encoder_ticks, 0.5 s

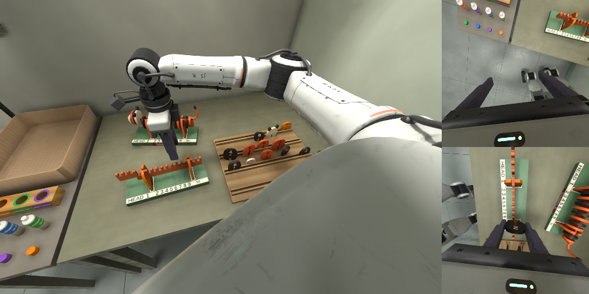R joints 81 30 -80 89 -97 96 -4, 497 -140 176, -2 -1 -100, 88 -47 -1, 52. L joints 116 64 -89 118 -68 106 -123, 360 280 343, 0 0 -100, 0 -100 0, 128. Torso joints 372. Base. Head -38 49. Camera 131 -48 588, 51 -40 -76, -61 -79 0
2975,2392,1137,3059,946,3143,2002,52,3368,2775,1033,3391,1273,3249,651,128,372,0,0,2048,1617,2609

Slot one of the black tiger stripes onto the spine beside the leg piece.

2985,2206,1120,2882,930,3123,1928,43,3368,2775,1033,3391,1274,3249,651,128,372,0,0,2048,1617,2609
